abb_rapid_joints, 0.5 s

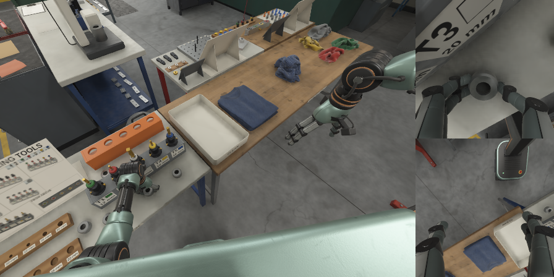R joints -17 116 122 -77 61 123, 394 -397 420, 0 0 -100, 0 100 0, 126, tips 0 -75 146, 12 74 147, -12 74 147. L joints 8 0 67 -1 -75 81, 448 235 19, 0 0 -100, -15 -99 0, 41, tips 0 28 145, 12 -30 146, -12 -29 146. Torso joints 924. Base. Camera 125 -13 875, 56 -9 -82, -16 -99 0
T_ROB_R: MoveAbsJ [-17.4,116.4,122.4,-76.9,61.3,123.2], vmax, fine, tool0;
T_ROB_R: g_MoveTo 126.1;
T_ROB_R: Set_thumb [0.0,-74.9,145.6];
T_ROB_R: Set_index [11.5,73.7,146.7];
T_ROB_R: Set_middle [-11.5,73.7,146.7];
T_ROB_L: MoveAbsJ [8.4,-0.4,67.3,-0.5,-75.3,81.4], vmax, fine, tool0;
T_ROB_L: g_MoveTo 40.9;
T_ROB_L: Set_thumb [0.0,28.4,144.8];
T_ROB_L: Set_index [11.5,-29.8,146.1];
T_ROB_L: Set_middle [-11.5,-29.3,146.2];
Set_torso [924.0];
Set_base [0.0,0.0,0.0];

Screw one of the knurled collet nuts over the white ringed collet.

T_ROB_R: MoveAbsJ [-17.2,116.1,122.5,-77.1,61.5,123.2], vmax, fine, tool0;
T_ROB_R: Set_index [11.5,73.6,146.8];
T_ROB_R: Set_middle [-11.5,73.6,146.8];
T_ROB_L: MoveAbsJ [7.0,-0.4,73.7,-0.7,-80.4,86.8], vmax, fine, tool0;
T_ROB_L: g_MoveTo 26.4;
T_ROB_L: Set_thumb [0.0,5.0,136.8];
T_ROB_L: Set_index [11.5,-9.9,141.2];
T_ROB_L: Set_middle [-11.5,-11.3,141.2];
